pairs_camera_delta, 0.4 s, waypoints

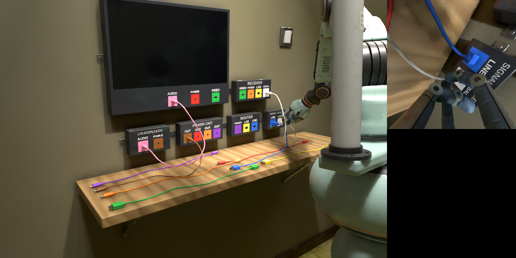R 444 -31 1393, -39 56 73, -39 -82 42, 17, tips 0 28 103, 7 -8 138, -8 -7 138. Base. Camera 1171, -1 -98 -22

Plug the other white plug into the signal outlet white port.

position x=-14 y=-6 z=+19 rotation rx=+1.8 ry=-0.1 rz=+1.0 grip=-3 thumb thumb_x=+0 thumb_y=+0 thumb_z=-1 index index_x=-16 index_y=+5 index_z=-7 middle middle_x=+16 middle_y=+5 middle_z=-6 | base forward=+0 left=+0 turn_left=+0.0
